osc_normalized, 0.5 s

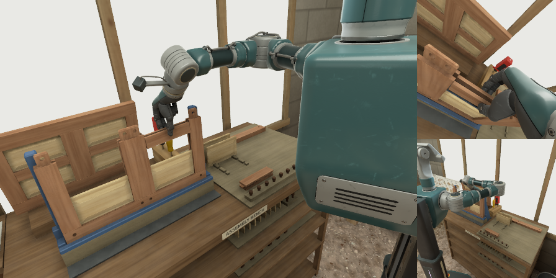R 528 -126 287, -1 -1 -100, 92 -40 -1, 19, tips 15 29 124, 23 63 125, 6 63 125, -11 43 56, -22 41 51. Base. Camera 69 388 567, 47 -77 -43, -87 -49 -8

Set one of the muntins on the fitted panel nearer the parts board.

[0.006, -0.003, -0.194, 0.011, -0.004, -0.002, 0.91, 0.000, 0.000, 0.000, 0.000, 0.000, 0.000, 0.000, 0.000, 0.000, 0.000, 0.000, 0.000, 0.000, 0.000, 0.000, 0.000, 0.000, 0.000]
